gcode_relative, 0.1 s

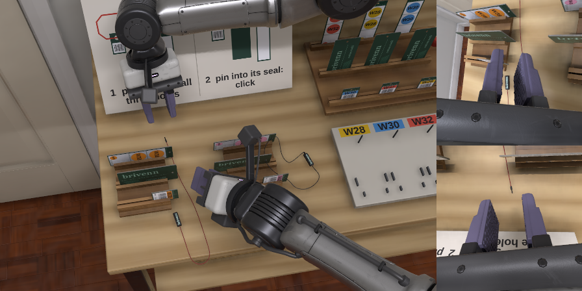R 368 -119 88, -6 41 -91, 99 14 0, 30. L 309 37 96, 46 -67 -59, -79 0 -62, 16. Base. Camera 360 378 884, -9 -45 -89, -98 17 2

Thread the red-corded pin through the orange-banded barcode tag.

T1 G91 G1 X0.6 Y-1.1 Z-10.8 A-3.6 B-0.4 C0.6 S11.6
